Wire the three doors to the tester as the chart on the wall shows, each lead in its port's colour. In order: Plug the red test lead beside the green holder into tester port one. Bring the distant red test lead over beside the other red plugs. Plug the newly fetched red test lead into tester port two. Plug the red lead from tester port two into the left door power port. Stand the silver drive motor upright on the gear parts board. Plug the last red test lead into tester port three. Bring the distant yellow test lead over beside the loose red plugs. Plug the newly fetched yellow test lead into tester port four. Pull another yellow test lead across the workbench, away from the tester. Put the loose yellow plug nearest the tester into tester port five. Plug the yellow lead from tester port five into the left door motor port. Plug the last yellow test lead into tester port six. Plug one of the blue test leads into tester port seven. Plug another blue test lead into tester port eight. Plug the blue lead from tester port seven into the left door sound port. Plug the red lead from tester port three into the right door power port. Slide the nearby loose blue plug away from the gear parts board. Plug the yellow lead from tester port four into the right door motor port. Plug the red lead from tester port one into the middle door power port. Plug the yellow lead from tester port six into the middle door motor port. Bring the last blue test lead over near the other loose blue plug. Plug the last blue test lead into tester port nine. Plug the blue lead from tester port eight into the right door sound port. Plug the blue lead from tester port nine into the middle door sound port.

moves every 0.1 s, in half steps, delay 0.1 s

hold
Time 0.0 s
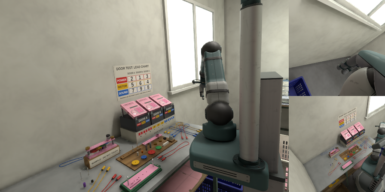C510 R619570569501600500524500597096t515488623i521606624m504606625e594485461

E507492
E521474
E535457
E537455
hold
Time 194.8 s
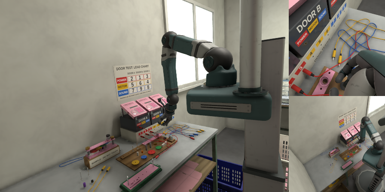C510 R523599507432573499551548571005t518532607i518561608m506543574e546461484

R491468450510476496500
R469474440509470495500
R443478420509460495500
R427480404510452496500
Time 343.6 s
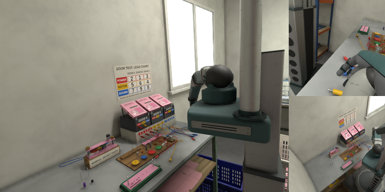C510 R605617534539585465434499425047t515504623i515590624m506543574e592526502

R500526500e500528503
R500512500
R500502500
hold
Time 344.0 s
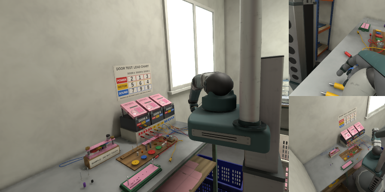C510 R605621534539585465434499425047t515504623i515590624m506543574e592529502

hold
hold
R504500510510500499500
R509500519520500499500
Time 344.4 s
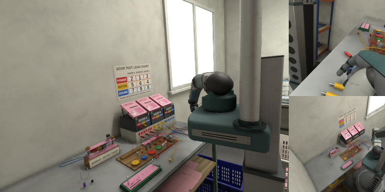C510 R605622535539586467434501425047t515504623i515590624m506543574e592528502

R511500525529502496500
R511506525531502496500
R506516516521500497500
R498524501
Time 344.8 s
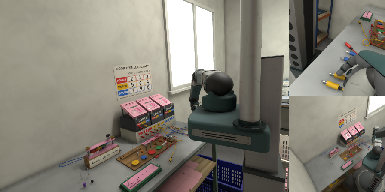C510 R607623540541590483434517427047t515504623i515590624m506543574e593519502

R488518486503496500500
R479506476
R480500475500496500500
R484500479500496500500
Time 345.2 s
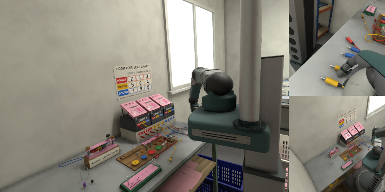C510 R604626537541590485435518426047t515504623i515589624m506543574e591516502

R490500485
R490498485500498500500
hold
R497500497
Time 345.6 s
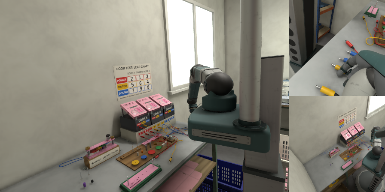C510 R601625533542590486437518424047t515504623i515590624m506543574e590513502

hold
hold
hold
hold
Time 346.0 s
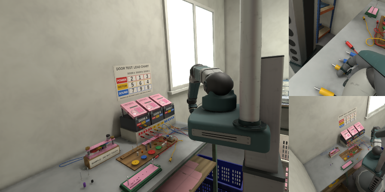C510 R601626533542590486437518424047t515504623i515590624m506543574e590513502

R500490500t500502498i500496496
R503482503497500500500t501508492i501488484
R507488518483500502500t500511484i501488485
R513502531471502504500t500511486i501491490
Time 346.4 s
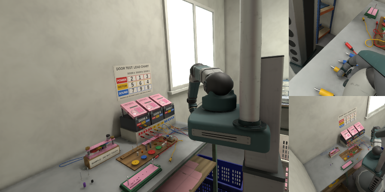C510 R602623535541589482437514424033t516512616i516577610m506543574e590515502

R513510531470502502500t500509491i501491498
R510512523477502501500t501509497i501489500
R504510510484502500500t502511499i501494500
Rt501506499i500499499
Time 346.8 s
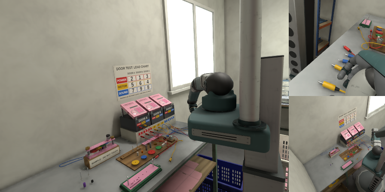C510 R604625539539586466435499424016t517524607i517567608m506543574e591544500

Rt500502498i501495497m500500499
Rt499498500i500498500m500501500
Rt500501500m500500501
Rt501503501m500500501
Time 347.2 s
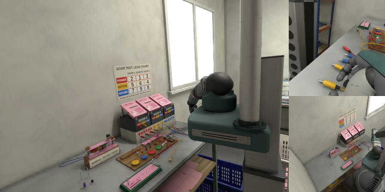C510 R604625539539585466435499424014t517526606i517565608m506544574e591547500

R499506490t501507498i501493497m500500498
R496514477t500499500i500499500m500500499
R496522474t500500501i500501500
R499530480t500499501m500500501
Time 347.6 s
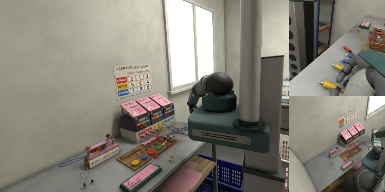C510 R603627536539585465435499424009t518529606i518562607m506544573e591540501

R501528489
R502520496
hold
R500504500
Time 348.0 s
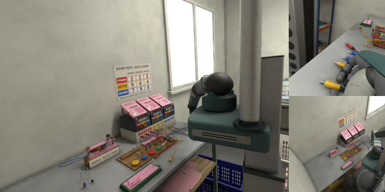C510 R603632534539585466435499424010t518530606i518565607m506544574e591542501

hold
Rt499499501
hold
Rt499504501i500496501
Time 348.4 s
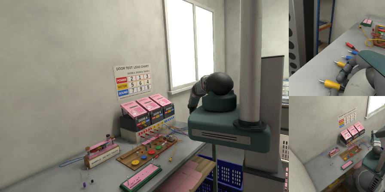C510 R603632534539585466435499424009t518530606i518565607m506544574e591543501

hold
Ri500495500
Rt499503500i500495500
Ri500495500
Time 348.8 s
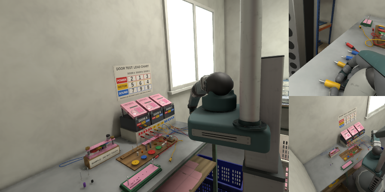C510 R603632534539585466435499424004t518533606i518560608m506544574e591543501

Rt499500500i500495500
Rt499498499i500499499
Rt500501498i501498498m500500498
Rt500504498i501497498m500500497
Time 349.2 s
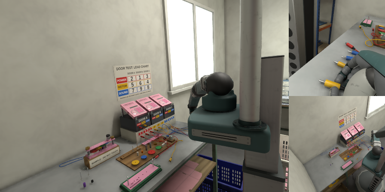C510 R603632534539585466435499424002t518533605i519557607m506544573e591543501

Rm500500497
Rt500504499i500496499m500500497
Rt500504499i500495499m500500497
R499502498m500500497
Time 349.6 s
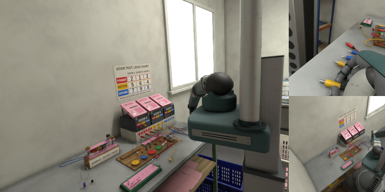C510 R603632534539585466435499424001t518535605i519557607m506544570e591543501

Rt500505498m500500497
hold
Rm500500497
hold
Ri501495498m500500497
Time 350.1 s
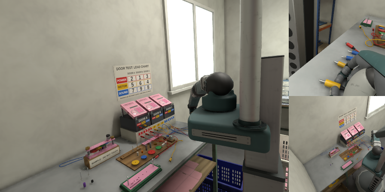C510 R603632534539585466435499424000t518535606i519556607m506544564e591542501

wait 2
Rt500507497i501493497m500501500
R502500499t501514493i502488493m500501501
R500492500t502520488i504483488
R500480500t502518489i503484489m500501500
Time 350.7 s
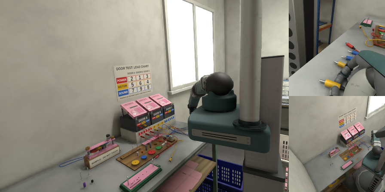C510 R603632534539585466435499424000t519535606i520556608m506545564e591541501

R499464498t501515492i501486491m500501498
R499456498t501510495i502490494
R498456501502506493500t501509496i502491495
R497458505507514483500
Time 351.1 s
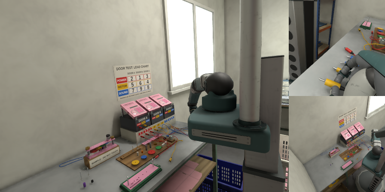C510 R603623534540585466434501425001t518535606i521556608m506546562e591531502

R492464509514530467500
R486468515519548452500
R483470517524562442500t502512494i500489494
R483470520527570442500t502514492i500487492
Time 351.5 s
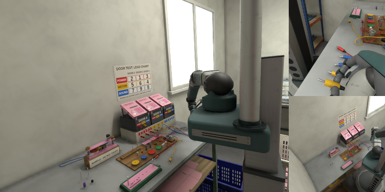C510 R601617536553576462422527444001t518535606i521556608m506546562e589518502

R485468519528574447500t503516491i501485491
R485468519529578451500t503518489i500483489
R476470515530580455500t503520487i502482487
R464474513531582460500t503520487i504482487
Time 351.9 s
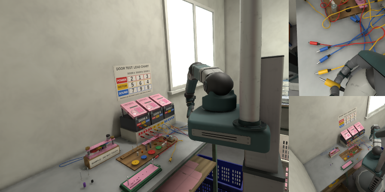C510 R597610540555564446423564498000t519536606i519556608m506546562e587504500

R444478509534584465500
R430482505536584471500
R423484503536586477500
R420484503537590484500
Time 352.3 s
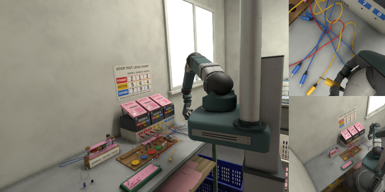C510 R583606541533568435456572553000t519536606i519556608m506546562e581489495

R420484503536590493500
R422486502537590500500
R429490501535590507500
R439496500533590514500
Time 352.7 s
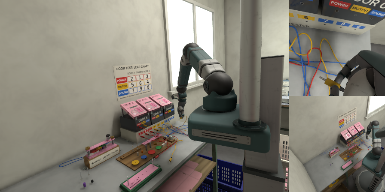C510 R565604542496583445505555583000t519536606i519556608m506546562e575477487

R445500500531590521500
R445502500531588526500
R442508500530586535500
R445518500527580540500
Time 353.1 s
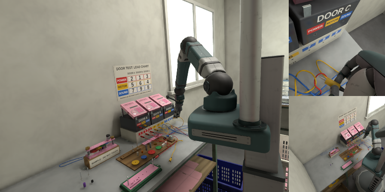C510 R550604543452586486554542573000t519536606i519556608m506546562e571472483

R448530508520560535500
R455538515512538526500
R465534520506518513500t502518489i504483488
R475522520502504506500t502520488i504481487
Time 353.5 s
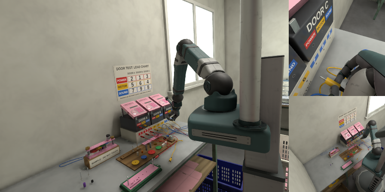C510 R540611547436576512566547558000t519536606i519556608m506546562e565478487

R488510513t502516491i504484490
Rt501512493i502488492m500500499
Rt501509496i502491495
R500500500
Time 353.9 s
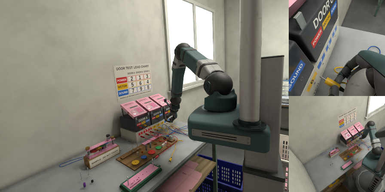C510 R539612549435575512566547559000t519536606i521556608m507546562e564480488

Ri500490494m500500501
R500504500499498498500
R499508498495496497500
R497516500489492494500
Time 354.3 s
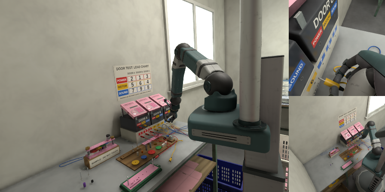C510 R539613549436576511566547559001t519535607i522556608m506546562e564481488

R495524504484488490500
R495530504481486490500
R496530501481486490500t500511494
R496528501486490493500
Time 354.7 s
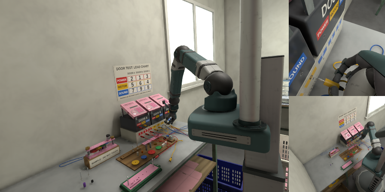C510 R538619549441581495564550558001t519535607i522556608m506546562e563486490

R494528502
R493524504
R491514508500500500500
R492504507
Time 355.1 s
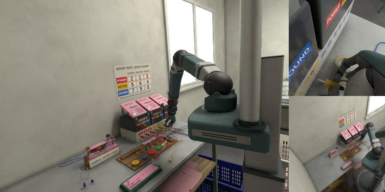C510 R536623549442581491563551558001t518535607i522556608m506546562e562490492

hold
hold
R501500502
hold
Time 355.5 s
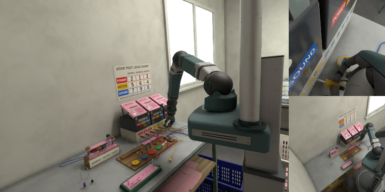C510 R536624550442581491563551558001t518535607i522556608m506546562e561490493

hold
R503504503501500502500
R504506505504502502500
R504506507504502502500
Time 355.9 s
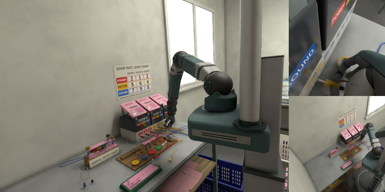C510 R536624551442581493563550559000t518535607i522555608m506546562e562491493

R502504506504500502500
R500504503503500500500
hold
R497500503
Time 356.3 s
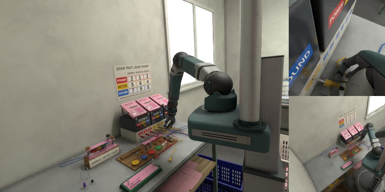C510 R536625551442581494563550559000t518535607i522555608m506546562e562492493

R495498504
R494498505
R495500504
Rt502512493i499489494
